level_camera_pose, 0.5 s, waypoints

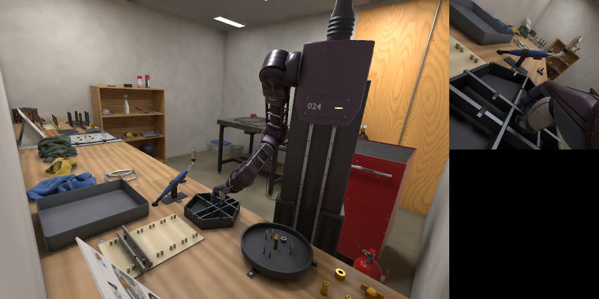R -5 478 816, -14 99 3, -66 -12 74, 7, tips 12 29 104, 20 49 105, 6 50 105, -8 34 52, -18 33 48. Base. Camera 521, 2 27 96, 100 -6 0
R499619454486599503434488574007t500500500i500500500m500500500r500500500l500500500 B500500500

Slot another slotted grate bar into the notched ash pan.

R496611450486599503427488567008t500500501m500499500r500500502l500500502
